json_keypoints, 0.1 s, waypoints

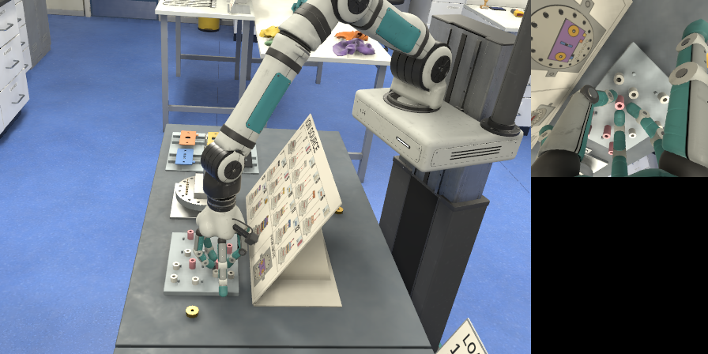R 610 146 34, -1 0 -100, 85 -52 -1, 22, tips 0 -19 147, 111 -36 131, 11 16 146, -11 16 146, -113 -37 129. Base. Camera 911 1027 793, -35 -79 -50, -93 37 8
{"arm": {"points": [610.6, 146.7, 153.5, 591.8, 157.5, 33.6, 627.8, 135.5, 33.4], "thumb": [0.0, -19.1, 146.7], "index": [110.9, -36.1, 131.0], "middle": [11.2, 15.6, 146.4], "ring": [-11.2, 15.5, 146.4], "little": [-112.6, -37.0, 129.3]}, "base": [0.0, 0.0, 0.000]}

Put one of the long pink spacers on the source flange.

{"arm": {"points": [610.7, 146.6, 153.7, 593.5, 156.5, 33.8, 626.4, 136.4, 33.6], "thumb": [0.0, -15.6, 146.7], "index": [113.4, -36.8, 128.5], "middle": [9.2, 13.1, 146.4], "ring": [-9.2, 13.0, 146.4], "little": [-113.0, -36.8, 128.9]}, "base": [0.7, 0.0, 0.000]}
